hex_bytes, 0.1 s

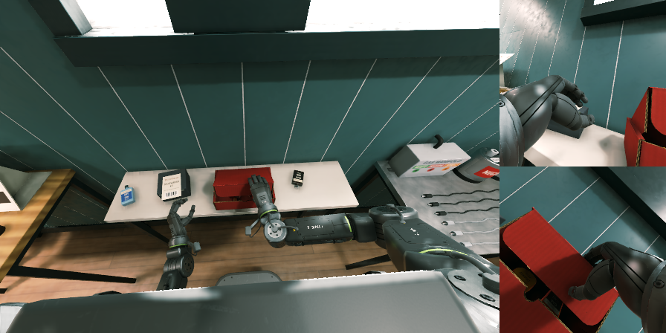R 12 554 318, -16 67 73, -25 -74 63, 43, tips 12 11 105, 18 68 105, 3 67 105, -10 63 102, -23 64 92. L -230 589 260, 29 26 92, 69 60 -39, 24, tips 13 -21 104, 18 -58 105, 3 -58 105, -11 -58 102, -23 -60 92. Base. Head -4 53. Camera 1492, 0 80 60, 100 0 0

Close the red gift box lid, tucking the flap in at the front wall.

8087C18177867E77F67F580080080080080080080080080080080080080080080078F7D87DE8057368EBB3D800800800800800800800800800800800800800800800800800800800800
